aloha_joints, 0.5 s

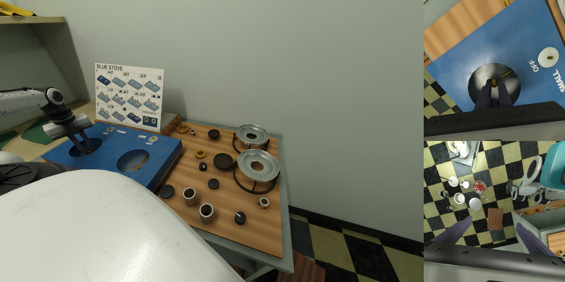R joints 114 103 -83 141 -69 113 -139, 220 -380 211, 0 0 -100, 0 100 0, 128. L joints 73 113 -95 67 104 -75 -141, 122 765 58, -1 0 -100, 100 -3 -1, 17. Torso joints 360. Base. Head 40 41. Camera 134 54 517, 57 48 -66, 64 -76 0
[1.277, 1.979, -1.653, 1.161, 1.822, -1.305, -2.462, 0.13, 1.993, 1.799, -1.455, 2.453, -1.205, 1.972, -2.417, 1.00, 0.360, 0.000, 0.000, 0.000, 0.700, 0.720]

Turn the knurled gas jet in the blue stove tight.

[1.293, 1.981, -1.658, 1.169, 1.807, -1.309, -2.828, 0.25, 1.993, 1.798, -1.455, 2.453, -1.206, 1.972, -2.418, 1.00, 0.360, 0.000, 0.000, 0.000, 0.700, 0.720]
